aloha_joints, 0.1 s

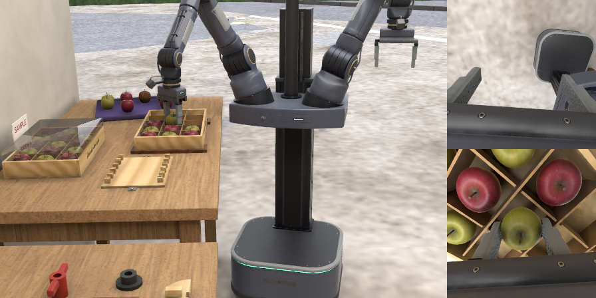R joints 8 26 -15 103 -18 46 21, 428 -361 62, 0 0 -100, -51 -86 0, 53. L joints -17 -20 -31 110 -30 84 -11, 253 400 251, 0 0 -100, 0 -100 0, 110. Torso joints 522. Base. Camera 2260 337 578, -92 -26 -31, -26 96 -3
[-0.291, -0.356, -0.541, 1.920, -0.526, 1.461, -0.189, 1.00, 0.138, 0.447, -0.255, 1.801, -0.306, 0.801, 0.370, 0.48, 0.522, 0.000, 0.000, 0.000]

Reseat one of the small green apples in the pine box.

[-0.291, -0.356, -0.541, 1.920, -0.526, 1.461, -0.189, 1.00, 0.144, 0.460, -0.256, 1.803, -0.306, 0.783, 0.369, 0.43, 0.522, 0.000, 0.000, -0.001]
